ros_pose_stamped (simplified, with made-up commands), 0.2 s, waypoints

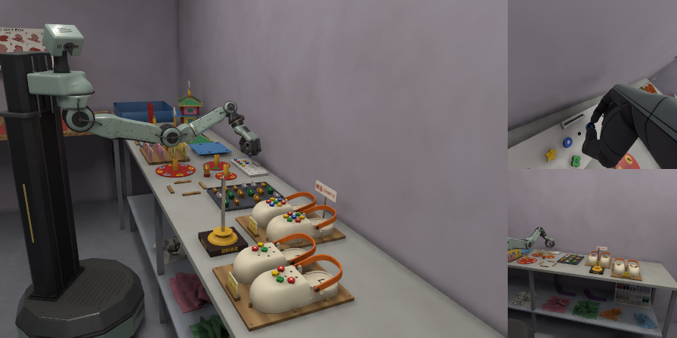R 780 376 70, 1 0 -100, 87 -49 0, 4, tips 22 38 129, 24 70 131, 8 53 82, -13 50 72. Base. Camera 966 -1553 667, -8 94 -33, 99 10 4
pose: {position: {x: 0.7796, y: 0.3759, z: 0.0703}, orientation: {x: 0.862, y: 0.507, z: 0.003, w: 0.000}}
gripper: {position: 0.0044}
thumb: {thumb_x: 0.0222, thumb_y: 0.0378, thumb_z: 0.1289}
index: {index_x: 0.0242, index_y: 0.0696, index_z: 0.1309}
middle: {middle_x: 0.0082, middle_y: 0.0530, middle_z: 0.0815}
ring: {ring_x: -0.0132, ring_y: 0.0496, ring_z: 0.0724}
base: {forward: 0.0000, left: 0.0000, turn_left: 0.000}

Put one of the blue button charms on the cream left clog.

pose: {position: {x: 0.7747, y: 0.3818, z: 0.1171}, orientation: {x: 0.848, y: 0.530, z: 0.003, w: 0.000}}
gripper: {position: 0.0000}
thumb: {thumb_x: 0.0224, thumb_y: 0.0408, thumb_z: 0.1277}
index: {index_x: 0.0245, index_y: 0.0674, index_z: 0.1297}
middle: {middle_x: 0.0082, middle_y: 0.0530, middle_z: 0.0817}
ring: {ring_x: -0.0132, ring_y: 0.0496, ring_z: 0.0725}
